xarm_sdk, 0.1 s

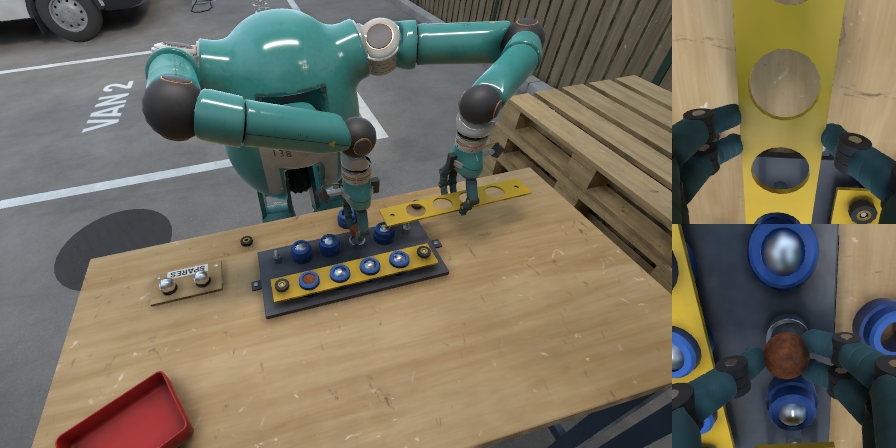R 370 81 913, 0 0 -100, -100 1 0, 23, tips 0 -20 144, 12 20 146, -12 19 146. L 367 320 937, -2 1 -100, 100 0 -2, 52, tips 0 34 145, 12 -35 146, -12 -35 146. Base. Camera 923 -73 1493, -70 14 -70, 24 97 -5
right.set_servo_cartesian([370.2, 81.5, 913.1, -180.0, -0.3, -90.3])
right.set_gripper_position(152)
right.move_thumb(0.0, -20.1, 144.3)
right.move_index(11.5, 20.4, 145.9)
right.move_middle(-11.5, 18.8, 145.8)
left.set_servo_cartesian([366.8, 320.0, 937.1, -178.7, -0.4, 89.8])
left.set_gripper_position(348)
left.move_thumb(0.0, 33.5, 144.9)
left.move_index(11.5, -35.3, 146.5)
left.move_middle(-11.5, -35.1, 146.4)
base.move(0.0, 0.0, 0.0)

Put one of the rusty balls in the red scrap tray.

right.set_servo_cartesian([382.4, 64.7, 939.7, -179.1, -0.5, -86.6])
right.set_gripper_position(53)
right.move_thumb(0.0, 2.9, 133.3)
right.move_index(11.5, 0.5, 138.5)
right.move_middle(-11.5, 0.8, 138.3)
left.set_servo_cartesian([366.5, 319.8, 937.8, -178.7, -0.4, 89.8])
left.set_gripper_position(246)
left.move_thumb(0.0, 5.5, 135.9)
left.move_index(11.5, -12.3, 140.5)
left.move_middle(-11.5, -12.2, 140.5)
